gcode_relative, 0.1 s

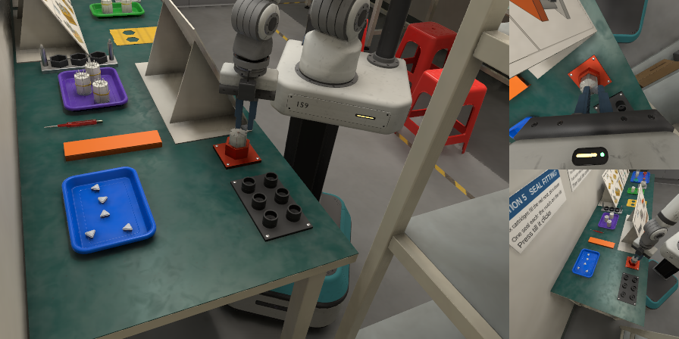R 356 -151 88, 0 0 -100, -11 99 0, 14. Camera 1114 -19 579, -77 -10 -62, -20 97 10

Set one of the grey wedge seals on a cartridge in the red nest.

G91 G1 X-0.5 Y0.0 Z-2.3 A0.0 B0.0 C0.0 S10.6
